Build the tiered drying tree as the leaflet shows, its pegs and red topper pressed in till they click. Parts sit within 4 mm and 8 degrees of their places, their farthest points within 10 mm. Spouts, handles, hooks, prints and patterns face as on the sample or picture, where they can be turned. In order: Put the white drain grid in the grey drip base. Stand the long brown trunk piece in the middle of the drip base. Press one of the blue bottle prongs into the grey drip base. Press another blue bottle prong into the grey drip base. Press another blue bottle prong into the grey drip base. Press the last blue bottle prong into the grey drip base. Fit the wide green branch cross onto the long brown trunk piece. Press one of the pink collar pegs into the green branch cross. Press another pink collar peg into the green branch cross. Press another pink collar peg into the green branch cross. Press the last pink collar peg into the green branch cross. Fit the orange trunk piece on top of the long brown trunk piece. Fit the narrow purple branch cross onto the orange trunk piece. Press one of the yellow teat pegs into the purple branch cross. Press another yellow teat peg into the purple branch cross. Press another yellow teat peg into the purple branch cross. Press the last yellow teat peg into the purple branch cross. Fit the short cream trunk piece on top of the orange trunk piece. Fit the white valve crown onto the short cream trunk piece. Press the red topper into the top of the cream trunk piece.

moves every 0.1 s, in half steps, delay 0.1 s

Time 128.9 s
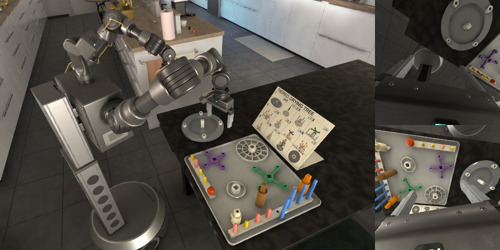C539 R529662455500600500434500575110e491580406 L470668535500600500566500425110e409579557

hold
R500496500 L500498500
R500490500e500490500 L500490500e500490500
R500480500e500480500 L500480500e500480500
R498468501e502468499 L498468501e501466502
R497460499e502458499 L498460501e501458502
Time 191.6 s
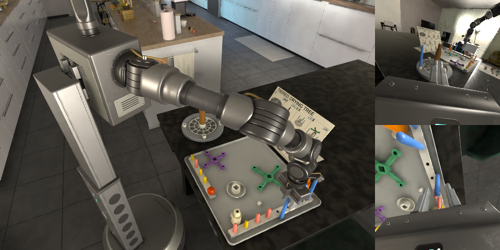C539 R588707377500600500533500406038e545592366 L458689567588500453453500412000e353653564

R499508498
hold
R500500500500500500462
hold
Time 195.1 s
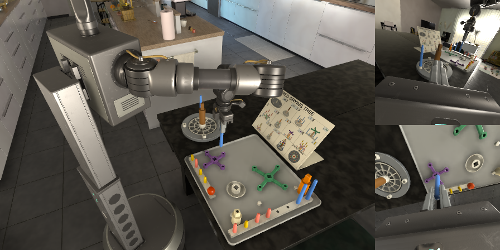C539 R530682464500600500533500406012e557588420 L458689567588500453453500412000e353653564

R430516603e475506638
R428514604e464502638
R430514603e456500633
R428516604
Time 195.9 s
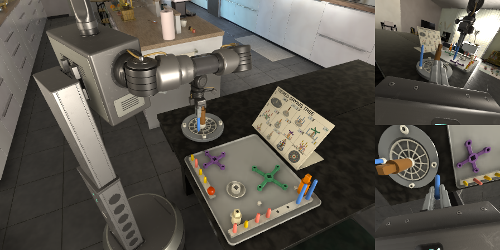C539 R505687501500600500533500406012e543592462 L458689567588500453453500412000e353654564

R430516603
R433518599e418510584
R436520592e417512576
R452526568
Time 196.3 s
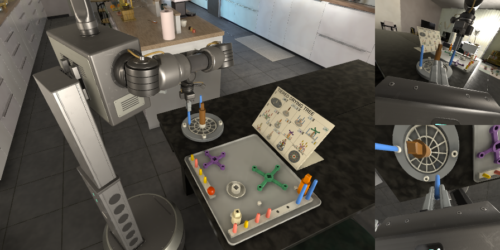C539 R492691520500600500533500406012e528596480 L458689567588500453453500412000e353654564

R470528543
R490520517
hold
hold
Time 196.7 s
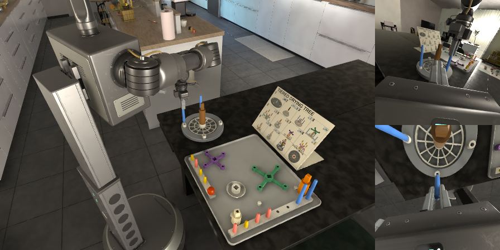C539 R485695530500600500533500406012e518599488 L458689567588499453453500412000e353654564

R500500500
hold
hold
R502508499
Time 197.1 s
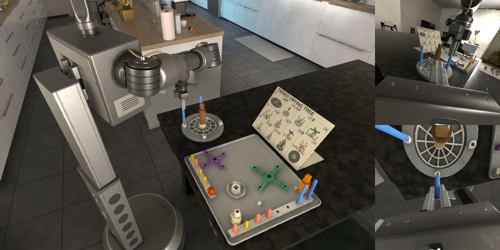C539 R485696530500600500533500406012e518599487 L458689567588500453453500412000e353654564

R502518499
R502526499
R500524500
R500522500
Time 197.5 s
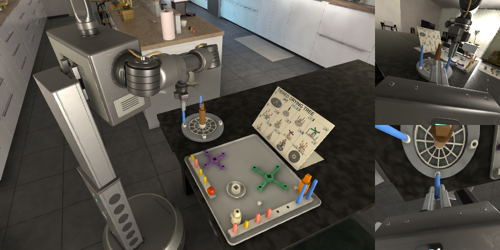C539 R485698530500600500533500406012e518601487 L458689567588500453453500412000e353654564

R498522501
R500526500
R500530500
R500534500
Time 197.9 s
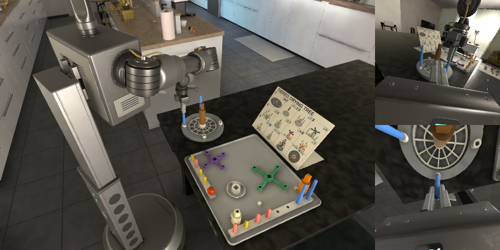C539 R485702530500600500533500406012e516604488 L458689567588500453453500412000e353654564

R500540500
R500542500
R500540500
R500528500
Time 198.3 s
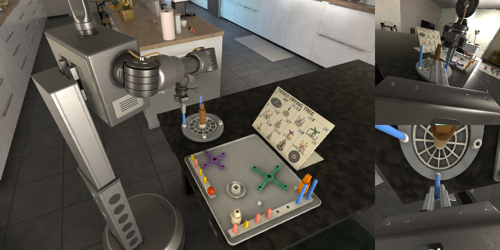C539 R485703530501600500533500406012e516604488 L457688566588499453453501412000e353653564

R500514500
R500502500
R500494500
R500492500
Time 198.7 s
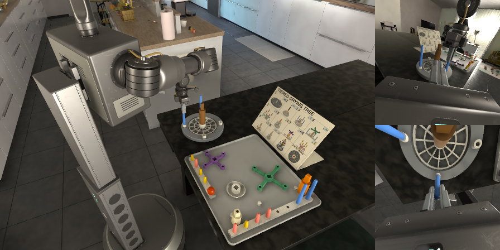C539 R485703530501600500533500406012e516604488 L458689566588500453453501412000e353654564

hold
R499490498
hold
hold
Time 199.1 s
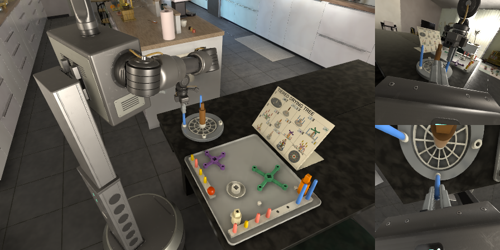C539 R486703530501600501533500406012e517604487 L458689567588500453453500412000e353654564

R497496499
R497498499498502501526
R497498499
R499498498
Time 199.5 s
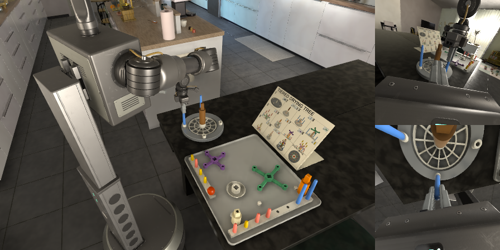C539 R485703531501600500533500406019e516604488 L458689567588500453453500412000e353654564

hold
hold
hold
hold
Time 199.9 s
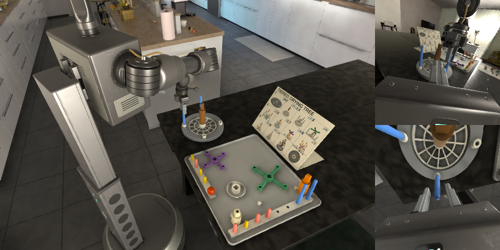C539 R485702530500600500533500405038e516604487 L458689567588500453453500412000e353654564

hold
R499478498
R499452498
R504418498
R510398494e528420495
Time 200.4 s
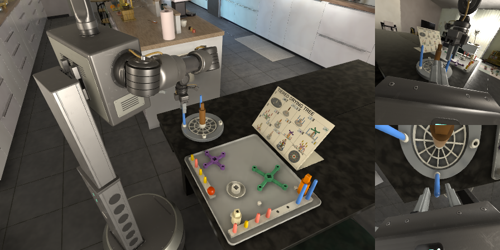C539 R485699530500600500532500405038e517602487 L458689567588499453453500412000e353654564

R517384489e531398491
R522384480e530380488
R532392472e533382475
R541402463e538400462
